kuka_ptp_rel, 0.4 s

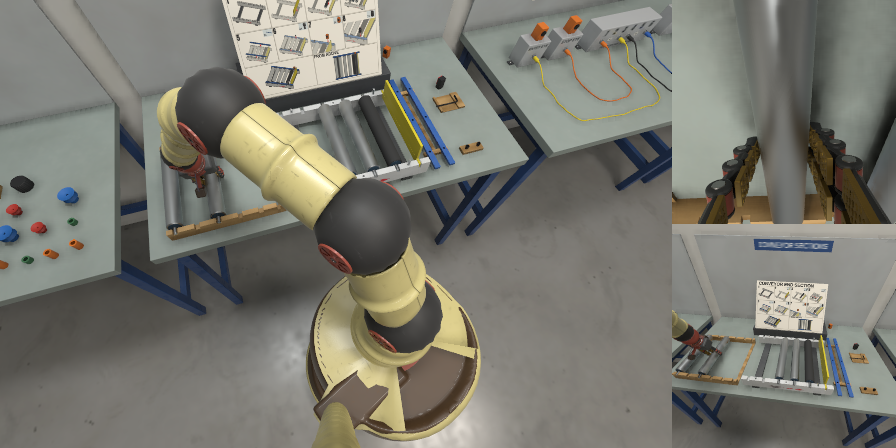R joints -13 27 43 72 -37 22 67, 740 99 46, 38 -15 -91, 37 93 0, 47. Torso joints 281. Base. Camera 29 155 901, 34 -28 -90, -62 -78 1

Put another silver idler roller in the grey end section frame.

PTP_REL {A1 -0.01, A2 -0.30, A3 -0.16, A4 0.27, A5 0.27, A6 0.13, A7 -0.28}
GRIP(37.0)
